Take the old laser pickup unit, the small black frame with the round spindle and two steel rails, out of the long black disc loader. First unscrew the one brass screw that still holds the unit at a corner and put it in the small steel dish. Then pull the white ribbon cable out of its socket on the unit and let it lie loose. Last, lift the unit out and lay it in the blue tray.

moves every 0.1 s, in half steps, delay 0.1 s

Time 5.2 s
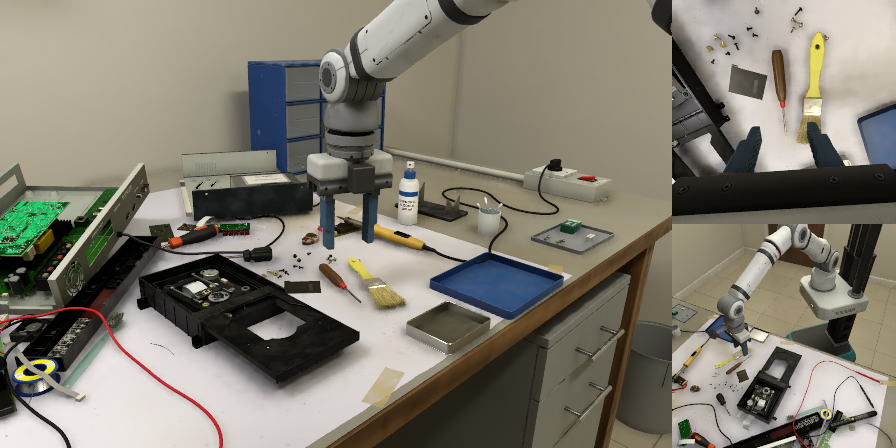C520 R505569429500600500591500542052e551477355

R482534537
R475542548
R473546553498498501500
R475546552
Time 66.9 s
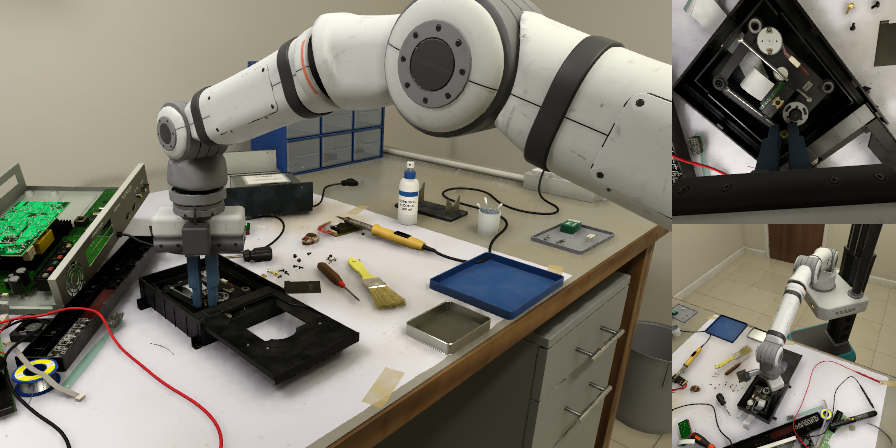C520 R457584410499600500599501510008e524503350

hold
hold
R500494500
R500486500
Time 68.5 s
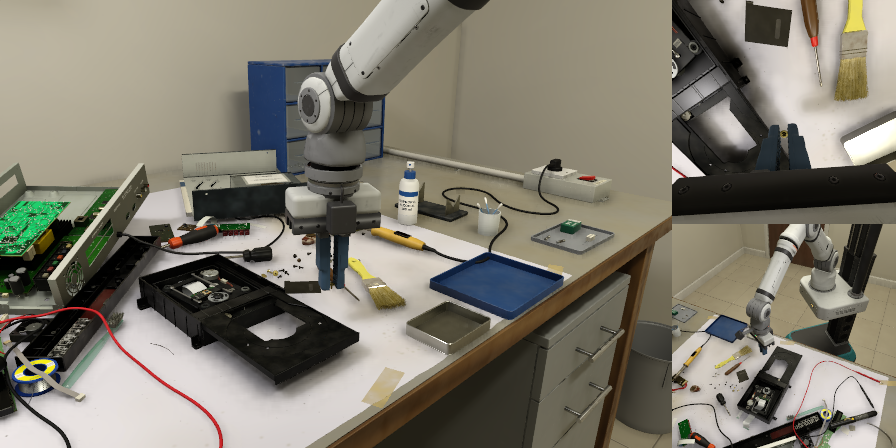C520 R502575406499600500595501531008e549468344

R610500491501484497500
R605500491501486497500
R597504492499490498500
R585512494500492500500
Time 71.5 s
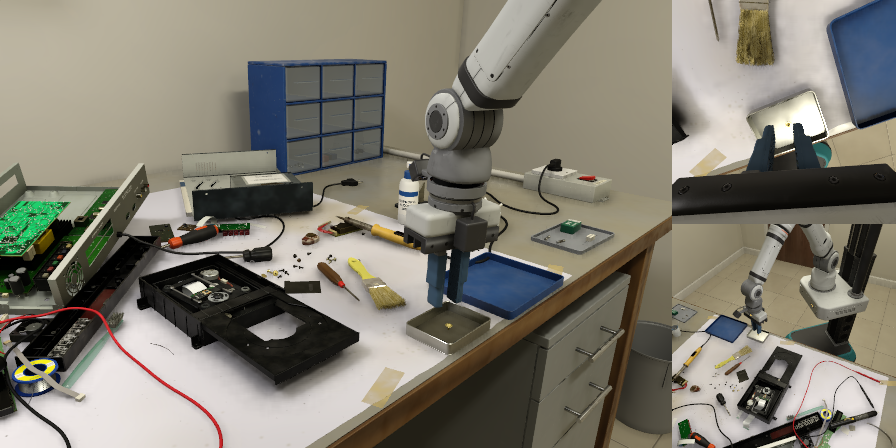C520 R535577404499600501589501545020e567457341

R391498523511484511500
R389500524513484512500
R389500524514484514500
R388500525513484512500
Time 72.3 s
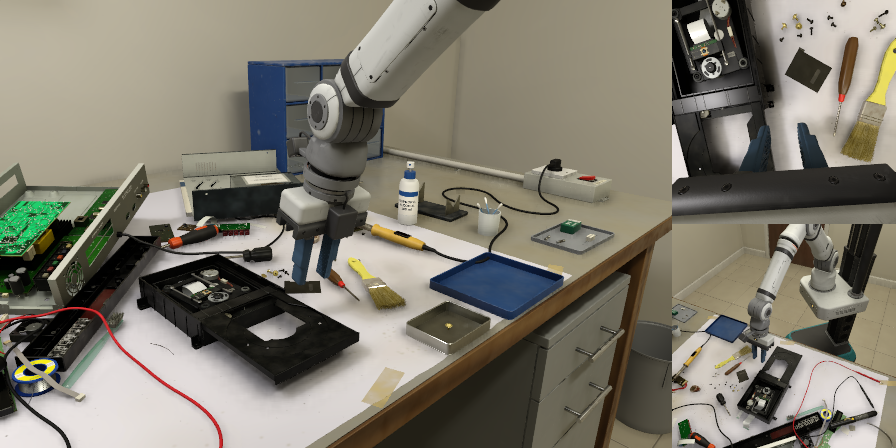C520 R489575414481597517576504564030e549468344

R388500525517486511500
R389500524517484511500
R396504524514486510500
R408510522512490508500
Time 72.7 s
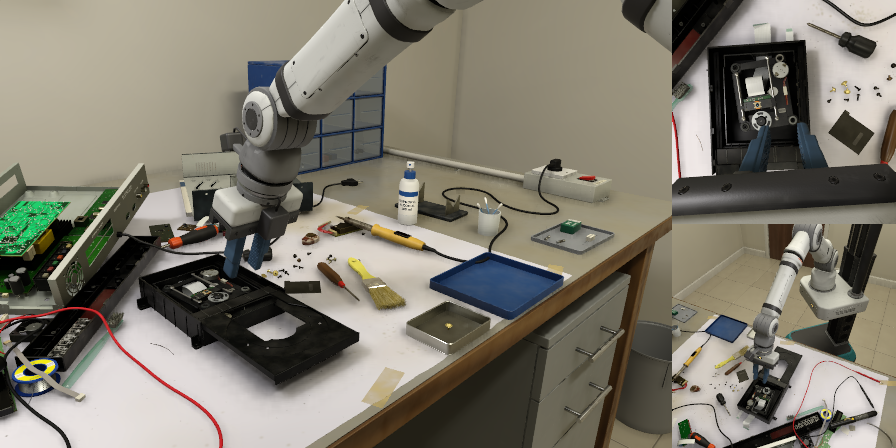C520 R465575420472593525568501573030e538478346

R435514516507494506500
R462514508
R484508504
R494504502
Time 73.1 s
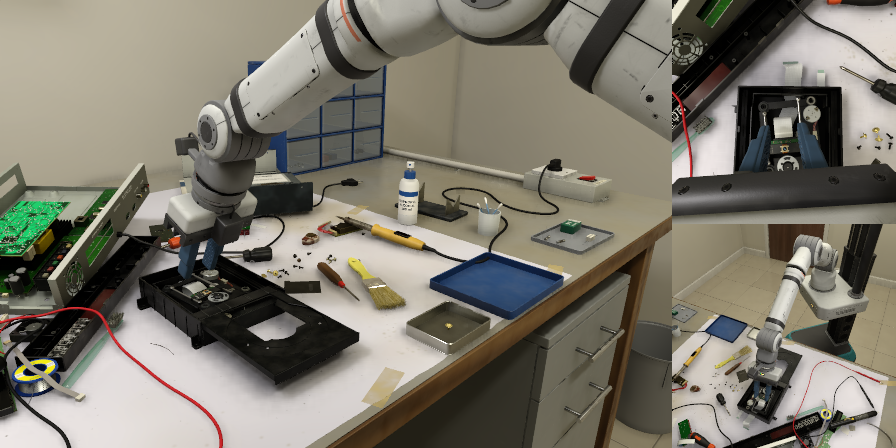C520 R450577423467590528565500576030e531488348

hold
hold
R502502499
R504506499
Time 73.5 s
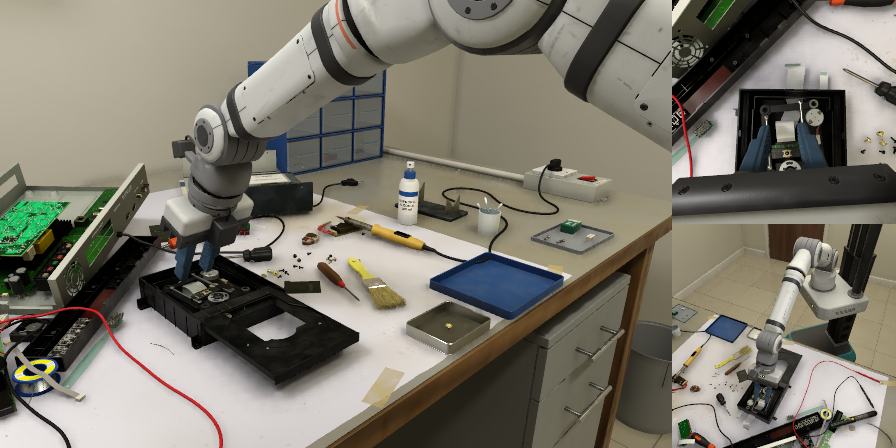C520 R449578424467590528565500576030e531489348

R504510499500498500500
R504510499
R504510499
R502510499
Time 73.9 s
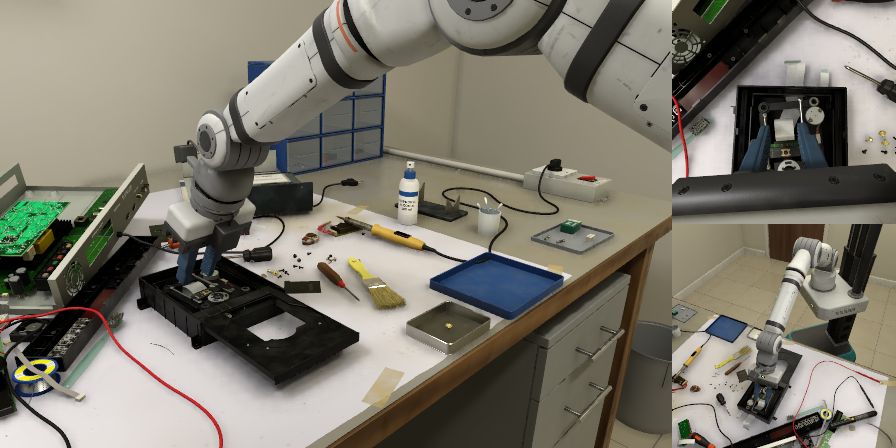C520 R450580423466590528564500577030e531489348

R500496500
hold
hold
hold
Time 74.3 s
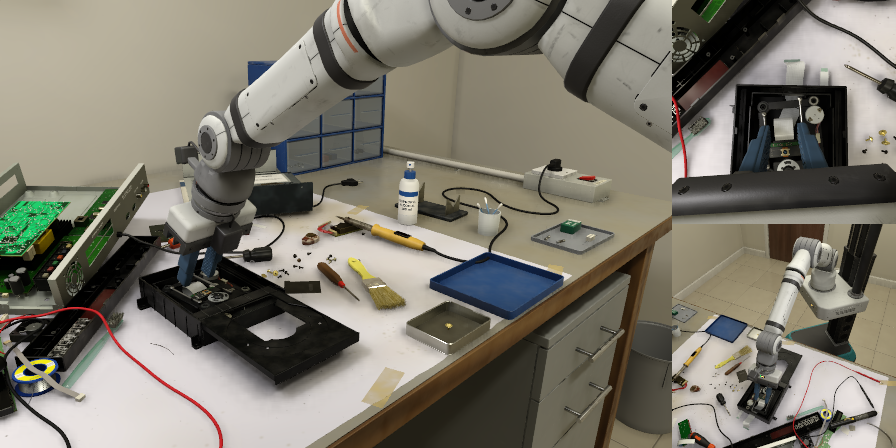C520 R450580423466590528564500577030e531489348

hold
hold
R500498500
R500498500501498502494
hold
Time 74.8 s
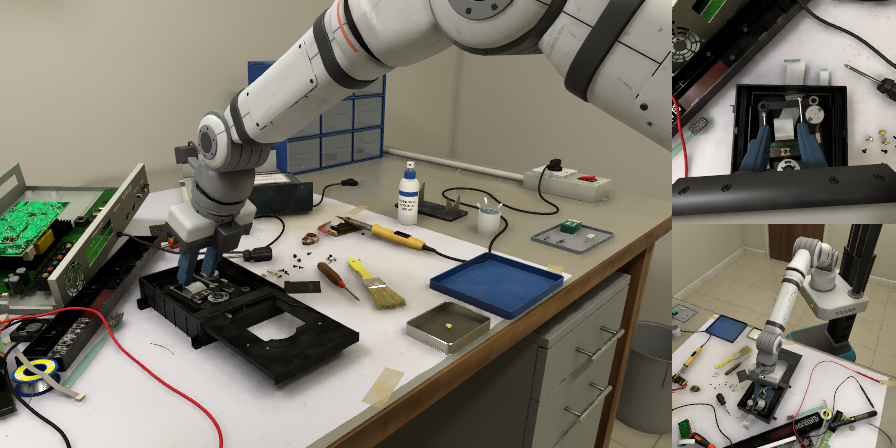C520 R450580423466590528564500577030e531489348

R502498499500500500500
hold
hold
hold
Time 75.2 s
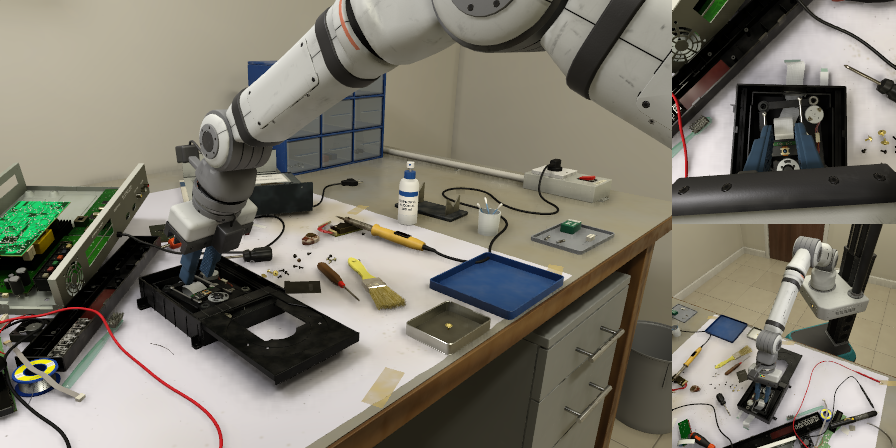C520 R450580423466590528563500577024e531488348

hold
hold
R500500500500500500506
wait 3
R498502501
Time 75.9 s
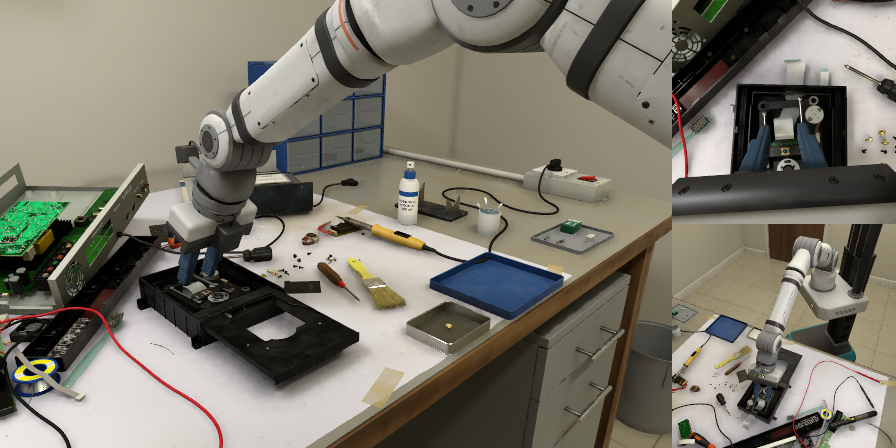C520 R450580423466590528563500577030e531488348

R498506501
R497510499
R499510498
R500508500
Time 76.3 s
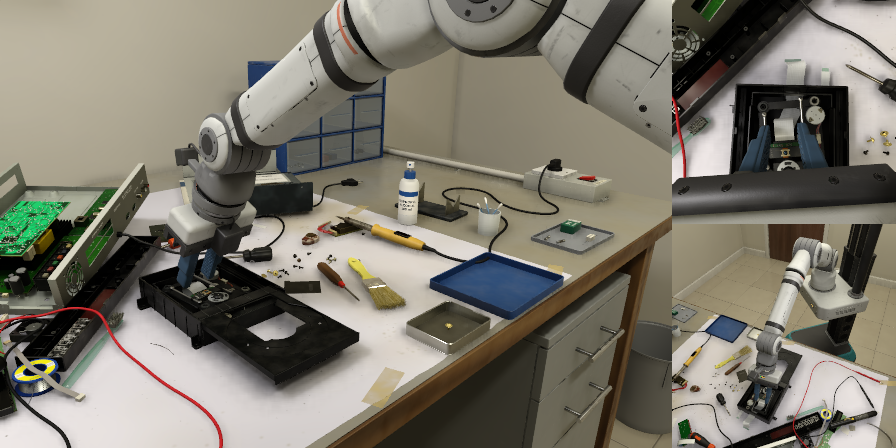C520 R450581423466590528564500577030e531489349

R500506500
R500504500
R500504500
R502504499
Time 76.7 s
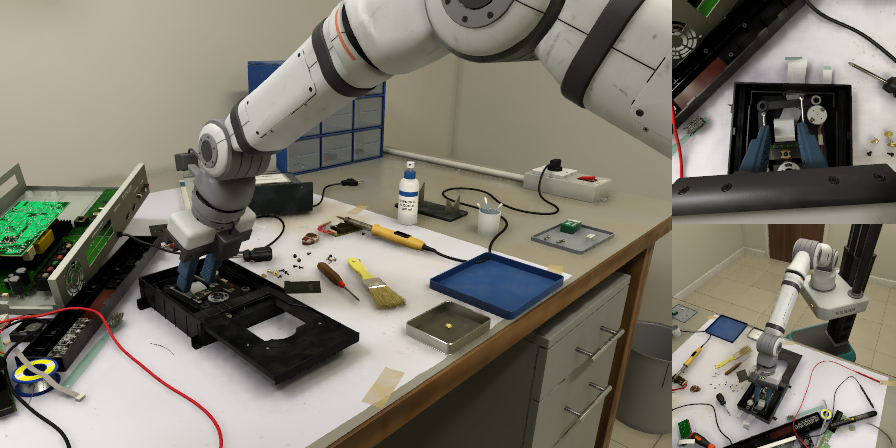C520 R450582423466590528564500577030e530490349

R502504499
R500504500
R500508500
R500500500
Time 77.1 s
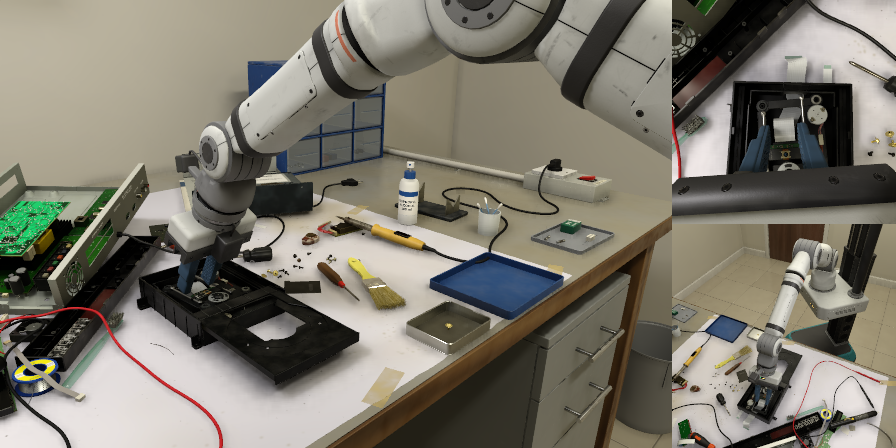C520 R450583423466590528563500577030e530490349

hold
hold
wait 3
R500498500
R500498500502500499494
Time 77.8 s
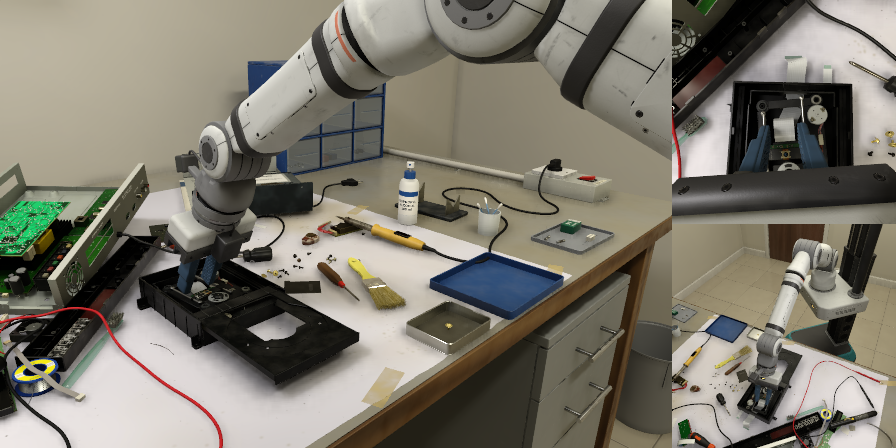C520 R450583423466590528563500577030e530490349

hold
hold
hold
hold
hold
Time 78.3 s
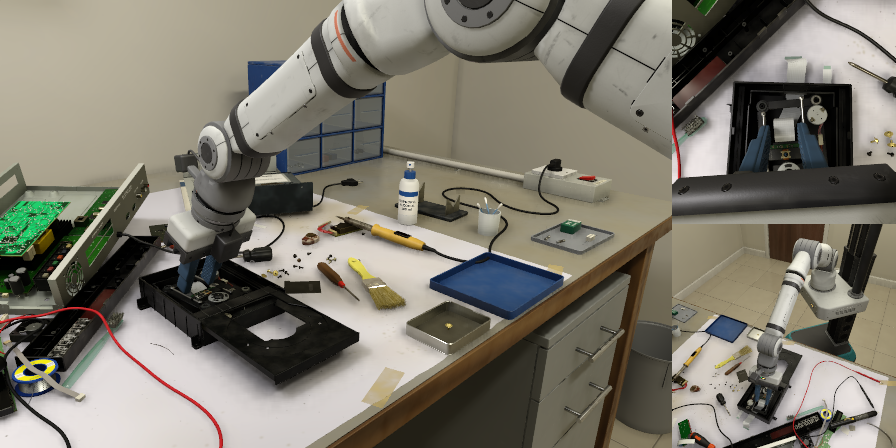C520 R450583423466590529563499577030e530490349

hold
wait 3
R502500499
R502502499
R502504499
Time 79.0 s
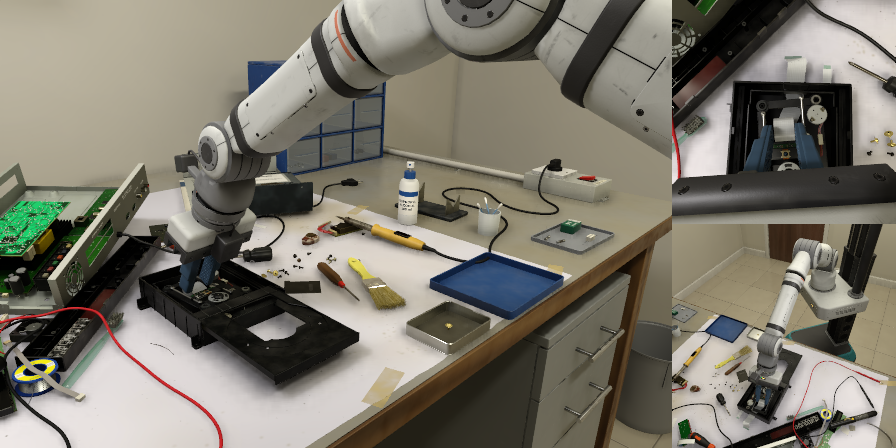C520 R450583423466590529563499577024e530490349

R502506499
R500508500
R500510500
R500510500
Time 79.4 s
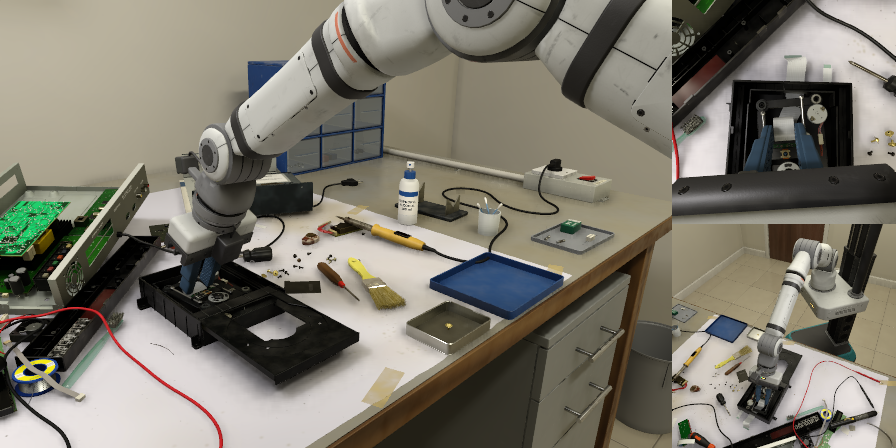C520 R450583423466589529563499577024e530490349

R500508500
hold
R500506500499500498492
hold
R500506500500500500492
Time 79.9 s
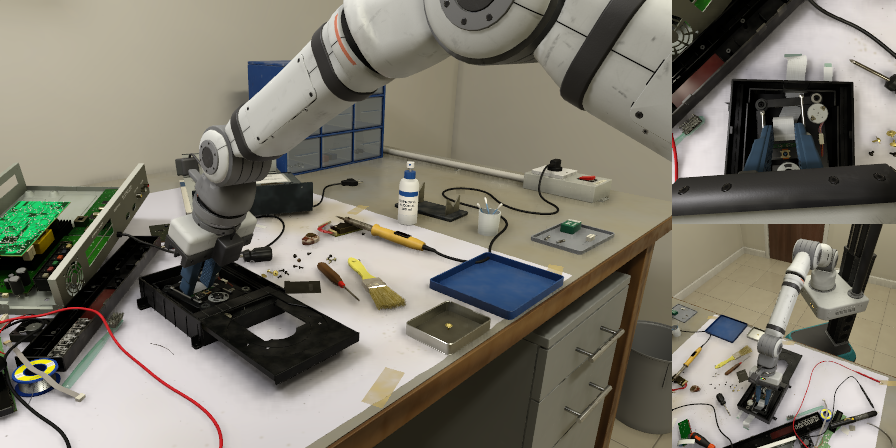C520 R450584423466590528563500577023e530490349

hold
hold
hold
R500504500505500507500
R500504500512500515500
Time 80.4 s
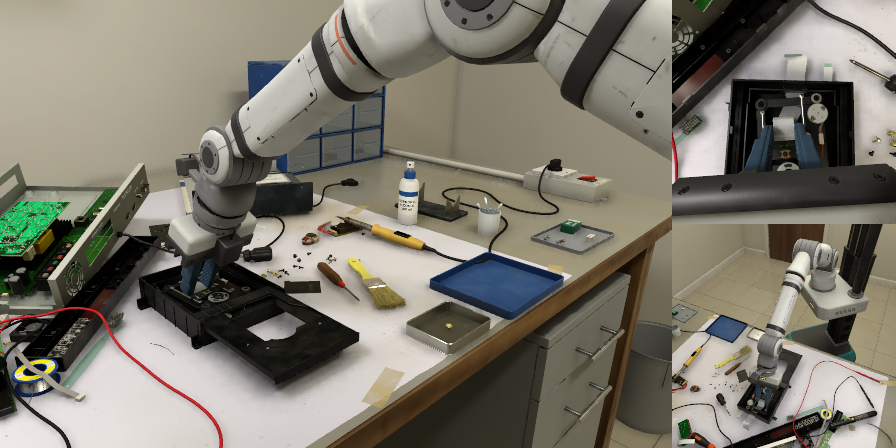C520 R450584423466590529563500577023e530490349

R502502499513500519500
R502502499513500517500
R502502499508500510500
hold
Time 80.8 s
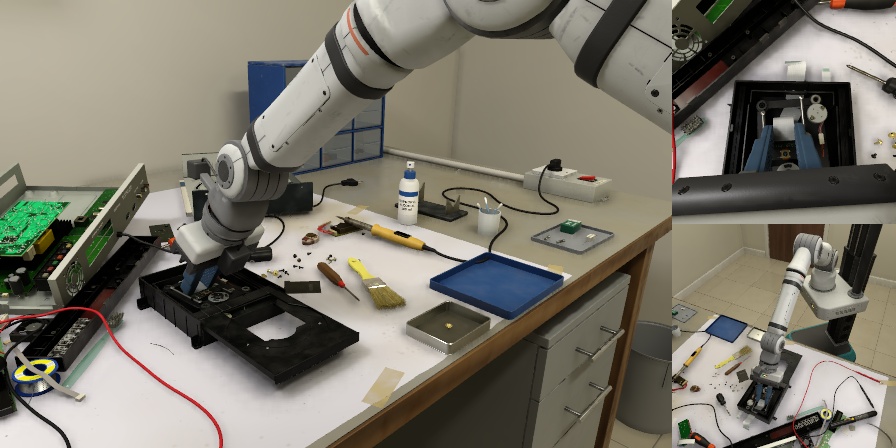C520 R450584423455582537563500577023e532486347

hold
R500502500503500503500
R500502500504500505500
R500502500505500507500
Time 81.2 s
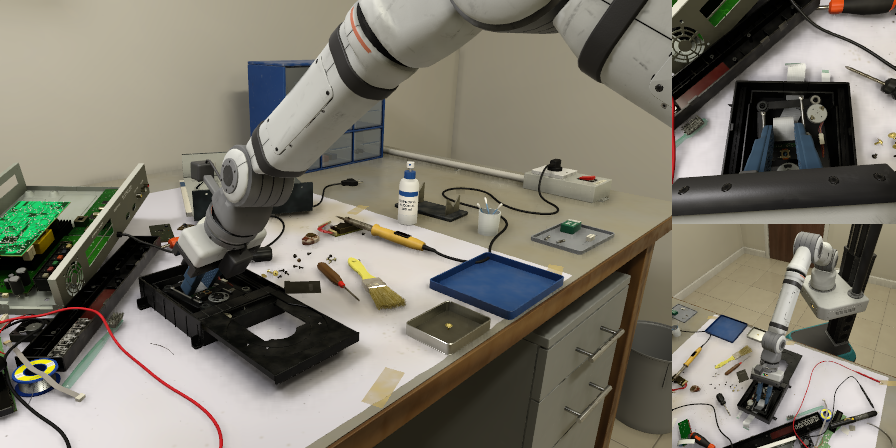C520 R450584423453580538563500577023e533485347

R500502500507500506500
hold
hold
R502502499500500500500
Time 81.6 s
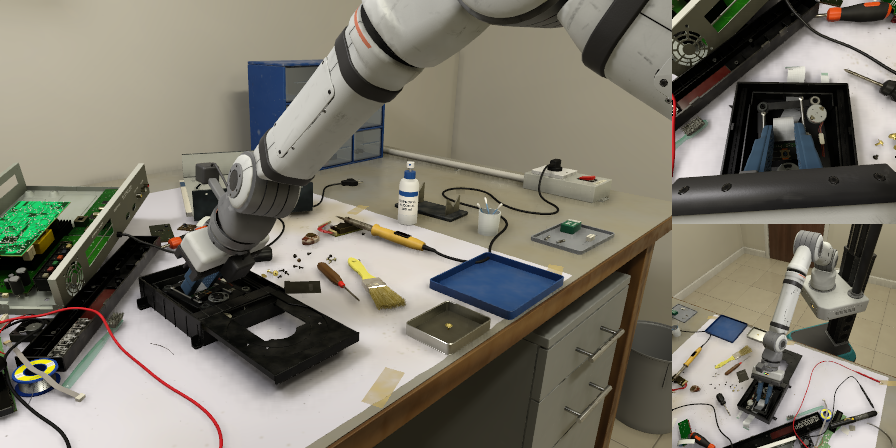C520 R450584423450577541563500577023e533484347

hold
hold
hold
R500498500
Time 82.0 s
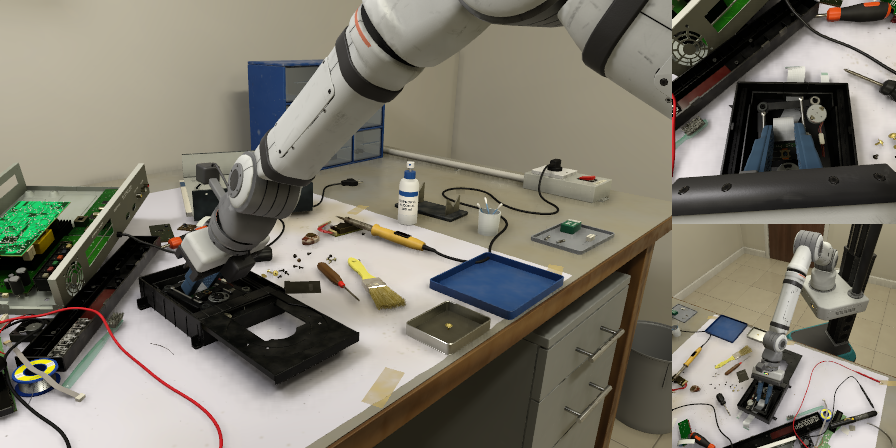C520 R450584423450576541563500577023e533484347

R500494500
R500490500
R500488500
R500490500
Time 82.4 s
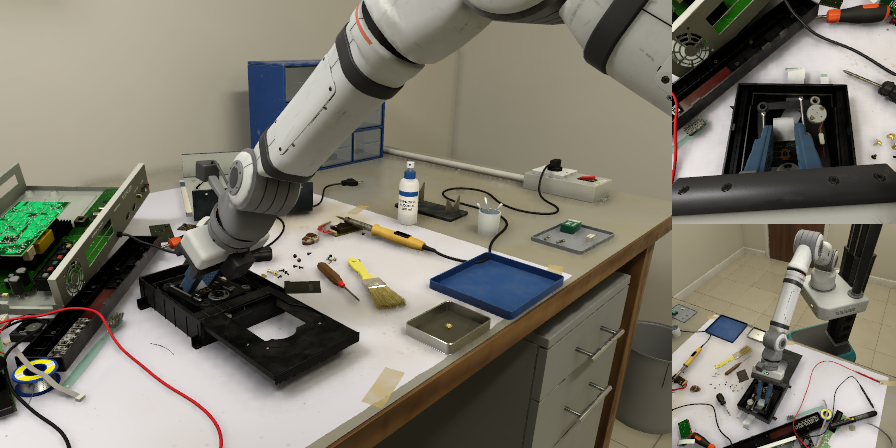C520 R450583423450577541563500577023e533484347

R501490502
hold
R500496500
hold
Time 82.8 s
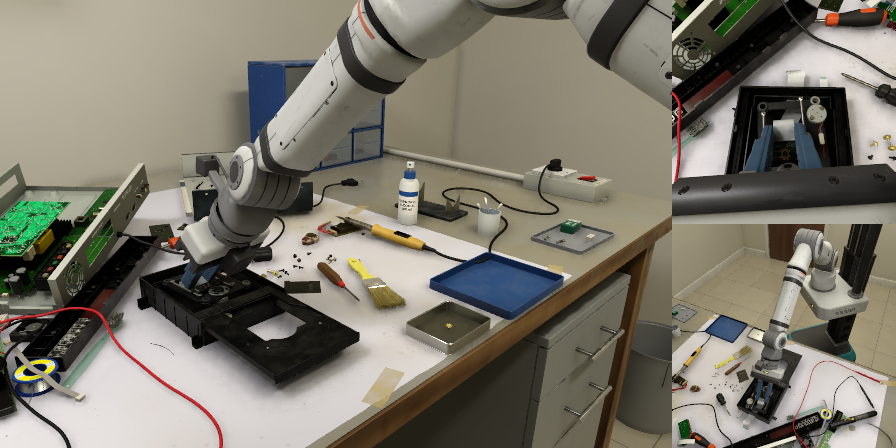C520 R450581423450577541563500577023e534483346

hold
hold
hold
R500502500
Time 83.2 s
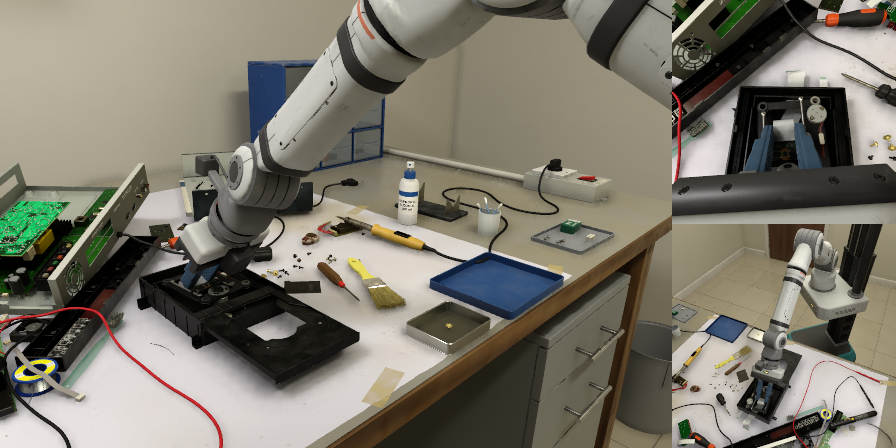C520 R450581423450577541563500577023e534483346

R500506500
R500510500
R500508500
R500504500
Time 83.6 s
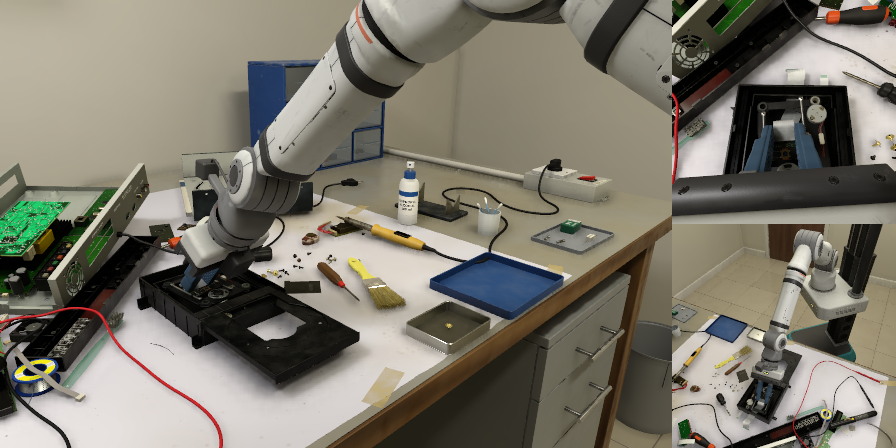C520 R450583423450577541563500577023e533484347

hold
hold
hold
R502500499500500500490
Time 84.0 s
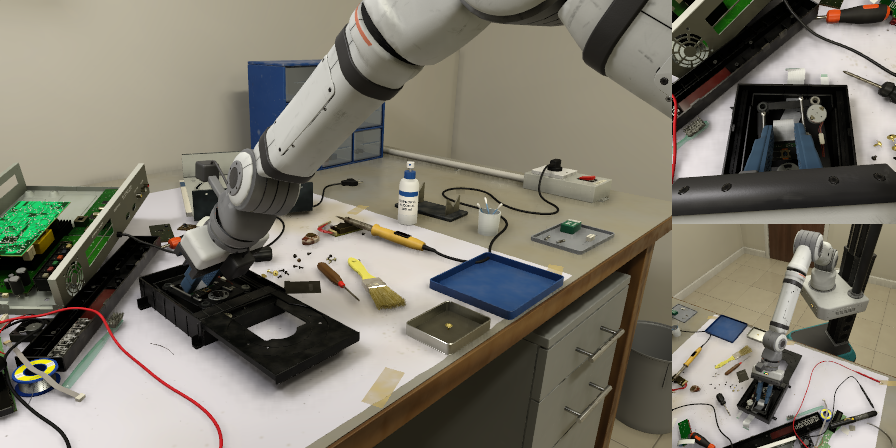C520 R450583423450577541563500577023e533484347

hold
hold
hold
hold
hold
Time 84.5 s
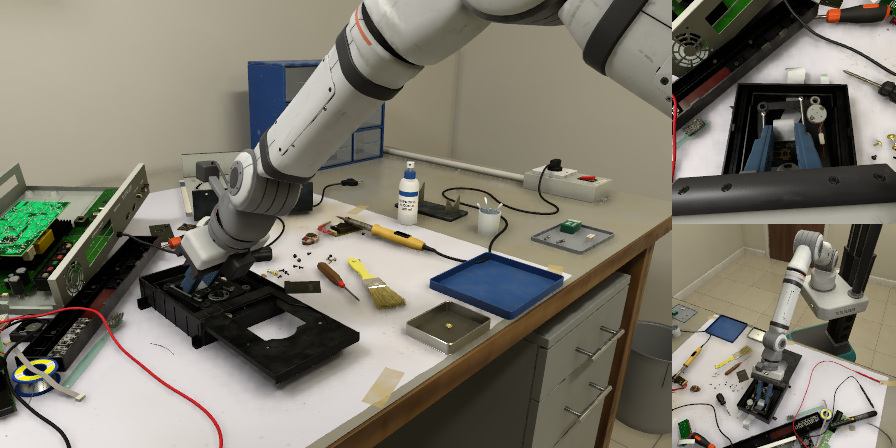C520 R450583423450577541563500577023e533484347

hold
hold
R498498501
R496498501
